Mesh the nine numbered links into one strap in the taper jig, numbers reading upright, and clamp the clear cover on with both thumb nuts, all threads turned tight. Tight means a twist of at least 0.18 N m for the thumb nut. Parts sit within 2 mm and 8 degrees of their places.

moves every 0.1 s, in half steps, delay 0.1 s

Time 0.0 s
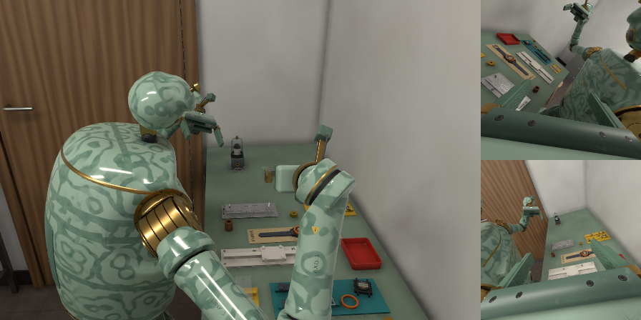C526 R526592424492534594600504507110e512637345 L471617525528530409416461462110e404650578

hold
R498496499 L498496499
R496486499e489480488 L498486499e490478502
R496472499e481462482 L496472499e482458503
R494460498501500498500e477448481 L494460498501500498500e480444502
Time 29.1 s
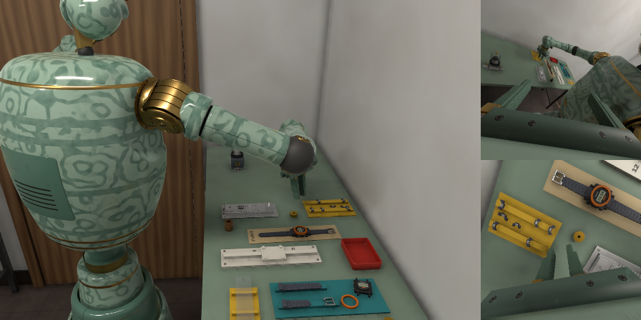C526 R551663515513598484423500436022e531596453 L391573571580530448461461417110e298593561

R576498503515542507500
R574498504513540506500
R571502504515538504500
R566504505513536503500
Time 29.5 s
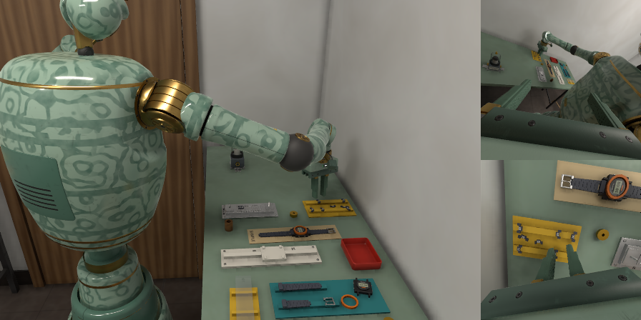C526 R567663515503600491408499462022e531596457 L391573571580530448461461417110e298593561

R553514502510530500500
R537528502508520499500
R520532501504510498500
R507526501501504498500
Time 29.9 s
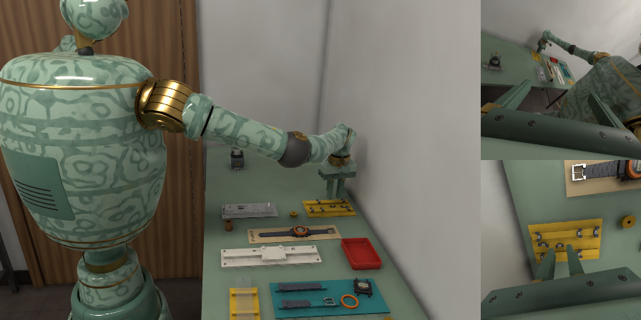C526 R578667516500600499401500483022e530597464 L391573571580530448461461417110e298593561

R502516501
hold
R498502499
hold
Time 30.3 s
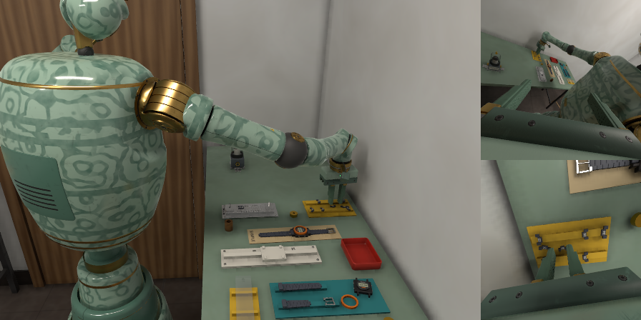C526 R579671516500600500401500485022e529599466 L391573571580530448461461417110e298593561

hold
R500500500
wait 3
R498500499500502500500
R497506500500506500500
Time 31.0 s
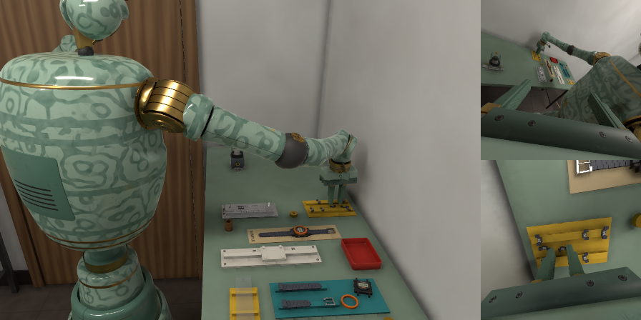C526 R579671516500600500401500484022e529599466 L391573571580530448461461417110e298593561

R496510499500506500500
R496510499500504500500
R498510499
R500512500
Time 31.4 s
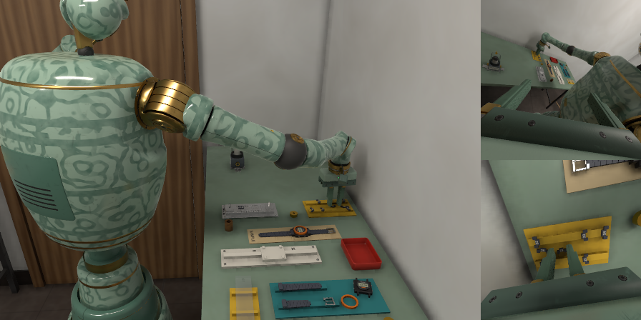C526 R579673516500600500401500488022e529600466 L391573571580530448461461417110e298593561

R500512500
R500508500
R501506498
hold
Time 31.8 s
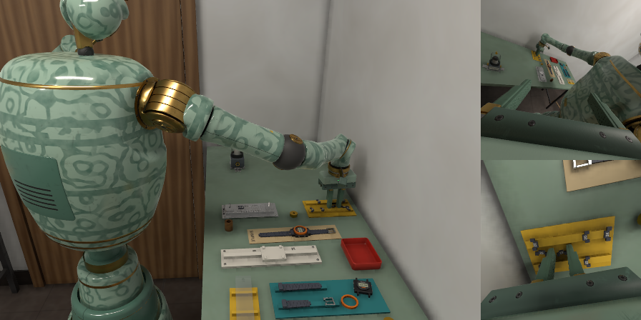C526 R579675516500600500401500488022e528601467 L391573571580530448461461417110e298593561

R500498500
hold
hold
hold
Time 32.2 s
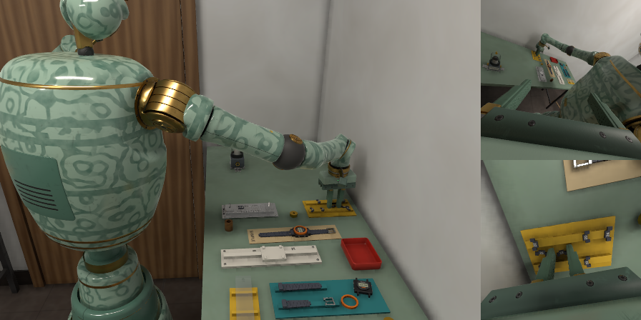C526 R579675516500600500401500488022e528601468 L391573571580530448461461417110e298593561

hold
hold
R498500499500500500493
hold
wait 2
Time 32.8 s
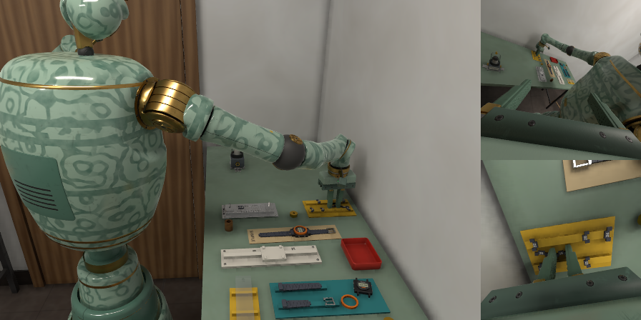C526 R579675516500600500401500488018e528601467 L391573571580530448461461417110e298593561

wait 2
R501496498
R501484498
R497470500500498500500
R484454500500492500500
R468448497502482501500
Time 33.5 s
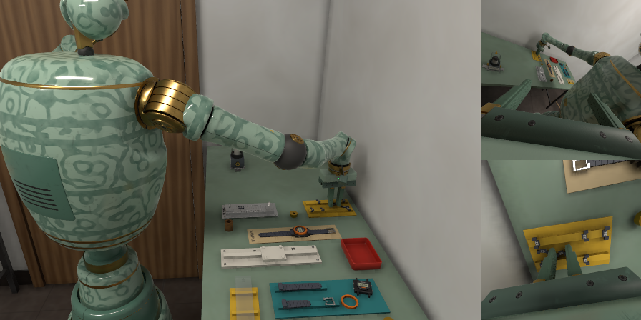C526 R579672516501600500401500488018e529599466 L391573571580530448461461417110e298593561

R447458495502470501500
R427476494499460502500
R417490494499454502500
R414498494500452503500
